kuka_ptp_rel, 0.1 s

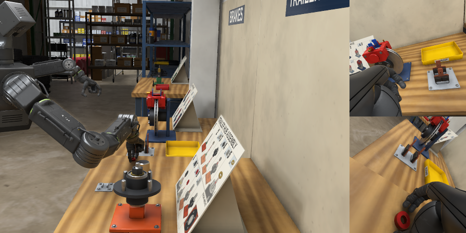R joints 39 46 -49 107 57 -61 2, 510 -145 852, 0 0 -100, 71 70 0, 40, tips 13 13 104, 20 66 105, 5 66 105, -8 34 56, -18 33 51. L joints 64 80 -54 101 95 -60 20, 521 360 1042, -2 -35 -94, -100 8 -1, 37, tips 12 -5 95, 13 -73 96, 5 -36 62, -9 -34 55, -18 -33 49. Torso joints 709. Base. Camera -178 -1560 1368, 52 83 -21, 85 -53 2

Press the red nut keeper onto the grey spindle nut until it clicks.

R: GRIP(34.2)
R: SET_thumb({thumb_x -0.1, thumb_y 4.5, thumb_z -0.1})
R: SET_index({index_x 0.0, index_y -5.2, index_z 0.0})
R: SET_middle({middle_x 0.0, middle_y -4.2, middle_z 0.0})
